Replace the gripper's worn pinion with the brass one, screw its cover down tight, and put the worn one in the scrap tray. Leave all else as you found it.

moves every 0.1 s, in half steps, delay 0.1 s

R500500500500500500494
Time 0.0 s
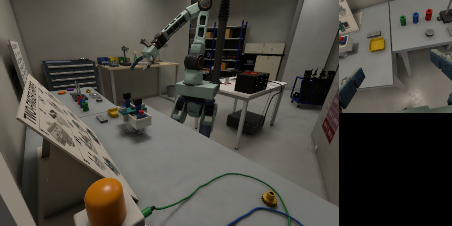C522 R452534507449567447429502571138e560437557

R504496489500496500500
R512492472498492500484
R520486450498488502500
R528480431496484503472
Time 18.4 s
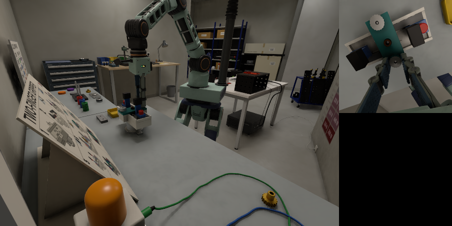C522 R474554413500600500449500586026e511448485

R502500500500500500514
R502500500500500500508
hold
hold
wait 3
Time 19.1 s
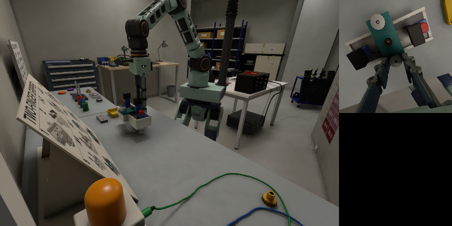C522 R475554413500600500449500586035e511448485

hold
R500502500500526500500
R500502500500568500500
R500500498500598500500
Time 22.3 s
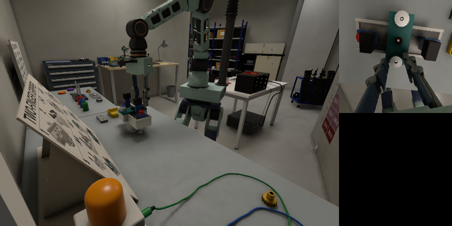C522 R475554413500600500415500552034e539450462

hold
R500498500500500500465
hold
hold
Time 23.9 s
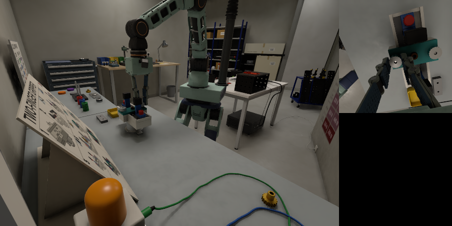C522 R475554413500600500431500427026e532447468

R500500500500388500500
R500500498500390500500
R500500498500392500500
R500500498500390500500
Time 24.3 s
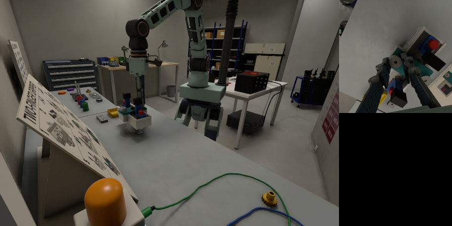C522 R475554413500600500517500402026e528446473

R500500498500390500500
R500500498500390500500
R500500498500392500500
R500500498500390500500
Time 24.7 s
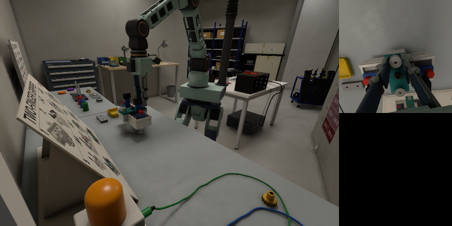C522 R475554413500600500578500438026e525446475

R500500498500390500500
R500500498500390500500
R502502498500390500500
R502502498500390500500
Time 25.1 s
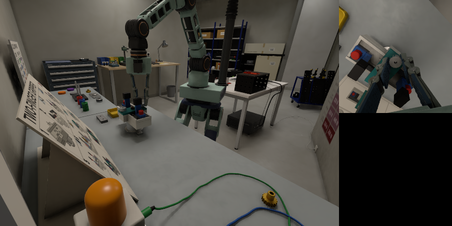C522 R474554413500600500597500526026e520446479

R502502498500390500500
R502502498500392498500
R502502498500390498500
R502502498500390500500
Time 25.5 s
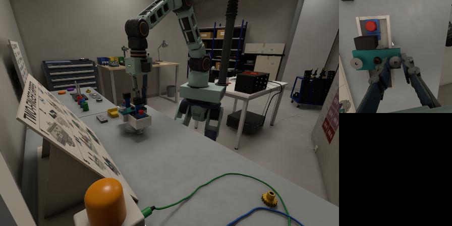C522 R474554413500600500546500589026e516447481

R502502498500390500500
R502502498500392498500
R502502498500392498500
R502502500500414500500
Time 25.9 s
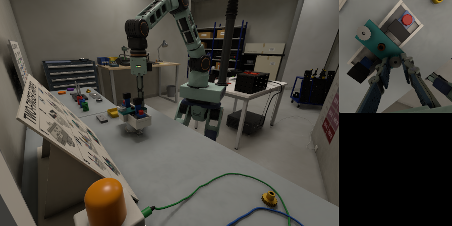C522 R474554413500600500476500597025e513448484

R502502500500458500500
hold
hold
R502502500500500500515
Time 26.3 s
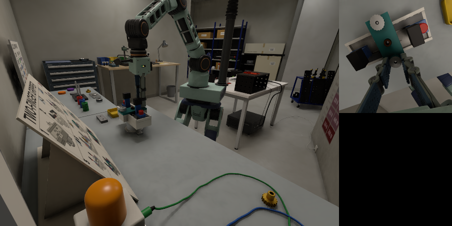C522 R474554413500600500450500586025e511448485

R502502500500500500509
hold
hold
R500500500500508500500
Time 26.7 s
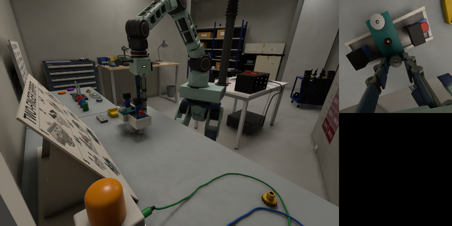C522 R475554413500600500450500586035e511448485

R500500500500546500500
R500498500500586500500
R498498500500604500500
R498498500500608500500
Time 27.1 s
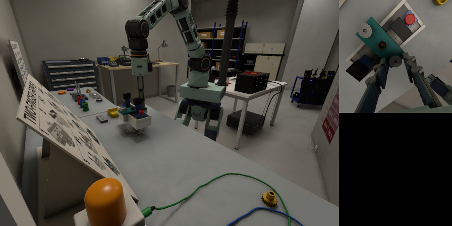C522 R475554413500600500501500600035e514447483

R500500500500612500500
R500500500500608500500
R500500500500608500500
R500500500500608500500
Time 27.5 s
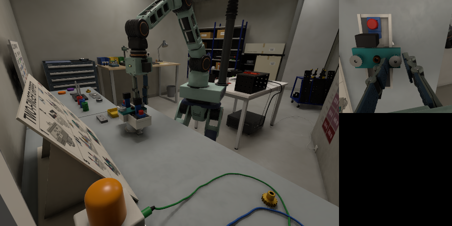C522 R474554413500600500567500574035e517447481

R500500500500610500500
R500500500500608500500
R500500500500610500500
R500500500500610500500
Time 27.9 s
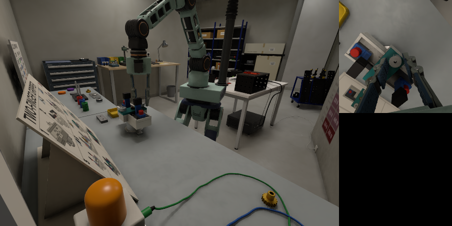C522 R475554413500600500600500490035e522446477

R500500500500608500500
R500500500500608500500
R500500500500610500500
R500500500500610500500
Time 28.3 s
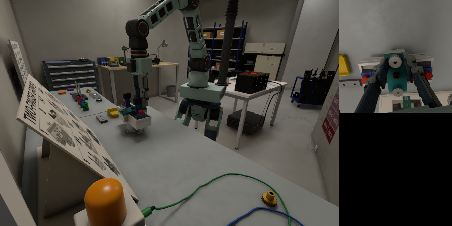C522 R475554413500600500561500420035e526446474

R500500500500610500500
R500500500500610500500
R500500500500610500500
R500500500500610500500
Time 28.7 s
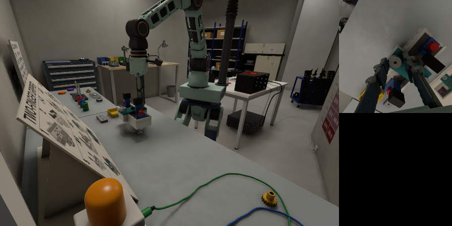C522 R475554413500600500492500400035e528446472

R500500500500608500500
R498500500500608500500
R500500500500610500500
R500500500500610500500
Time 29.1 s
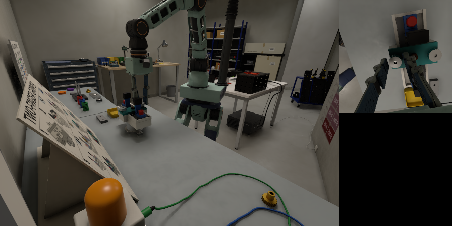C522 R474554413500600500421500438035e532447469

R500500500500610500500
R500500500500610500500
R500500500500610500500
R500500500500604500500
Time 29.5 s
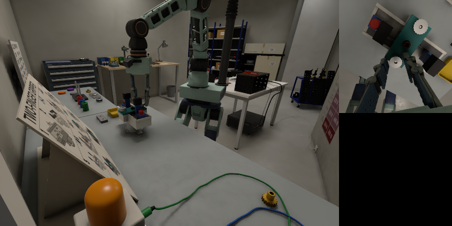C522 R475554413500600500404500527035e537449464

R500500500500562500500
R500500500500520500500
hold
R498500500500500500465
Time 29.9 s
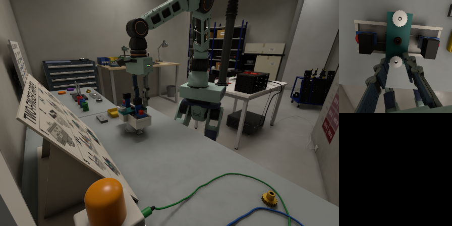C522 R475554413500600500415500553035e539450462

hold
R500500500
hold
hold
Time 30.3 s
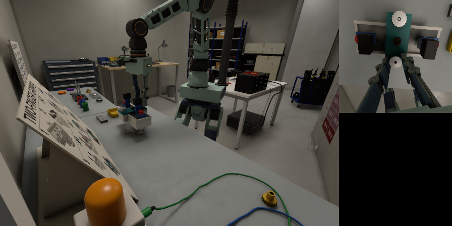C522 R474554413500600500415500553026e539450462

hold
R502500500500492500500
R502500500500454500500
R500500500500412500500
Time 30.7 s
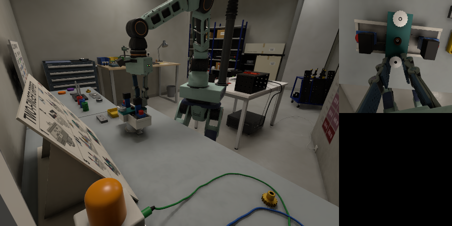C522 R474554413500600500408500540025e538449463

R500500498500392500500
R500500498500392500500
R500500498500390500500
R500500500500390500500
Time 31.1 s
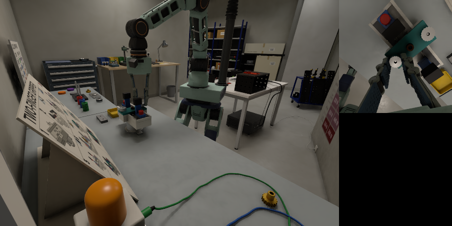C522 R474554413500600500408500460025e534448467

R500500500500390500500
R500500498500390500500
R500500498500390500500
R500500498500390500500
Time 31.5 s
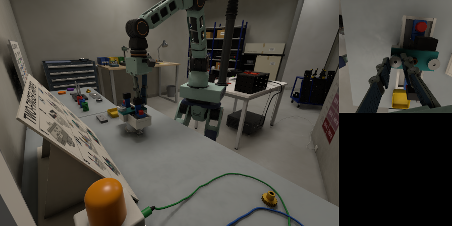C522 R475554413500600500467500406025e530447471

R500500498500390500500
R500500498500390500500
R500500498500392500500
R500500498500392500500
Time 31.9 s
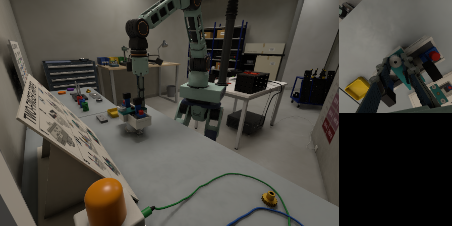C522 R474554413500600500547500412025e526446474

R500500498500390500500
R500500498500390500500
R500500498500390500500
R502500498500390500500
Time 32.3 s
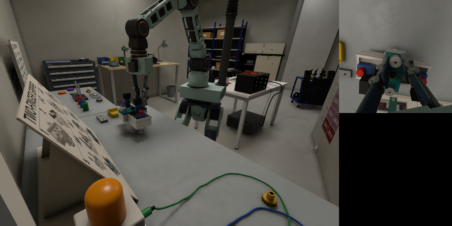C522 R474554413500600500597500475025e523446477

R502500498500392500500
R502500498500392500500
R502500498500390500500
R502500498500388500500
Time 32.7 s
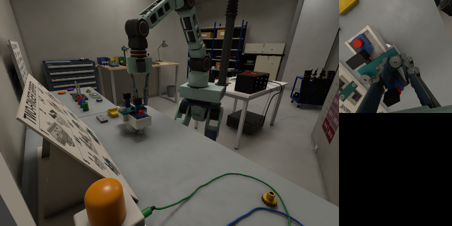C522 R474554413500600500589500545025e520446479

R502500498500390500500
R502500498500388500500
R502500498500388500500
R502500498500392500500
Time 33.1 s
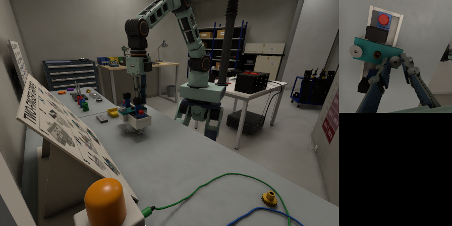C522 R474554413500600500516500599025e515447483

R502500498500392500500
R502500498500398500500
R502500500500438500500
R502500500500478500500
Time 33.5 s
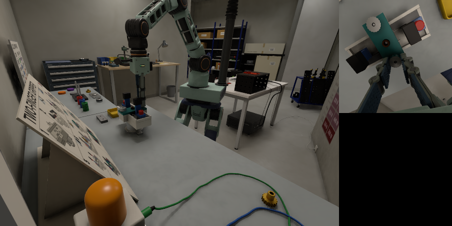C522 R474554413499600500453500588025e512448485

hold
hold
R502500498500500498515
R502500498500500498510
